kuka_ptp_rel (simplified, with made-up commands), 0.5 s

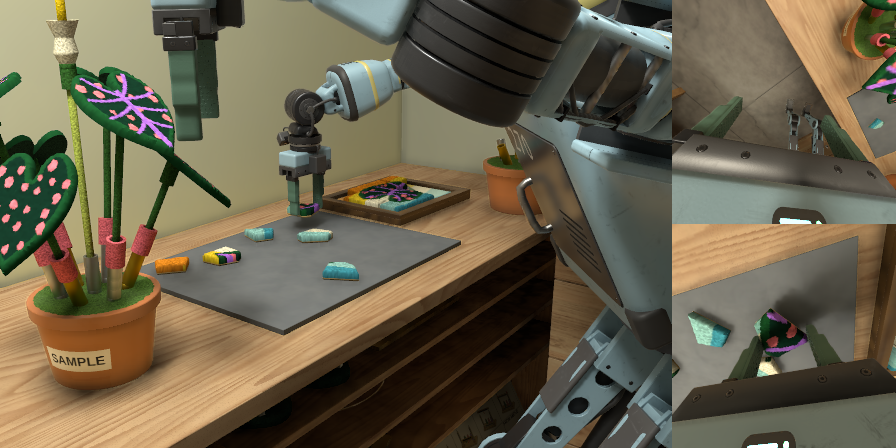R joints 85 82 -75 98 -97 74 59, 424 -522 56, 1 0 -100, -68 -73 -1, 60. L joints 129 48 -75 90 100 -115 45, 512 305 373, -1 -1 -100, 0 -100 1, 110. Torso joints 412. Base. Camera 412 973 470, -3 -96 -29, -100 4 -2

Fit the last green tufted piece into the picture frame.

R: PTP_REL {A1 -0.13, A2 1.00, A3 0.34, A4 0.50, A5 0.44, A6 0.11, A7 -5.77}
R: GRIP(57.5)
L: PTP_REL {A1 0.01, A2 0.04, A3 0.02, A4 0.08, A5 0.03, A6 -0.01, A7 0.04}
